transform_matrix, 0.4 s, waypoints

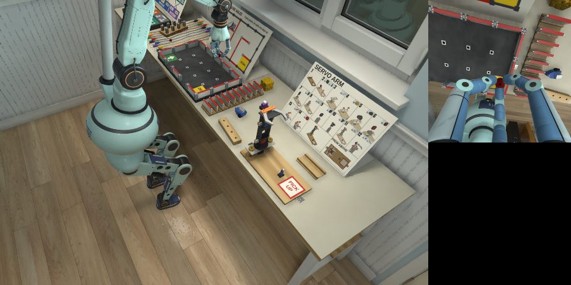R 408 34 945, 1 1 -100, -23 -97 -1, 13, tips 0 -14 146, 14 7 146, -12 7 146. Base. Camera -188 -1098 1734, 30 59 -75, 90 -44 2
matrix: 0.972 -0.234 0.006 0.408 -0.234 -0.972 0.012 0.034 0.003 -0.013 -1.000 0.945; gripper: 0.013; thumb: 0.000 -0.014 0.146; index: 0.014 0.007 0.146; middle: -0.012 0.007 0.146
base: 0.000 0.000 0.000

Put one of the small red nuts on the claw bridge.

matrix: 0.959 -0.283 0.005 0.400 -0.283 -0.959 0.005 -0.120 0.004 -0.006 -1.000 0.984; gripper: 0.000; thumb: 0.000 -0.010 0.144; index: 0.008 0.004 0.143; middle: -0.007 0.004 0.144
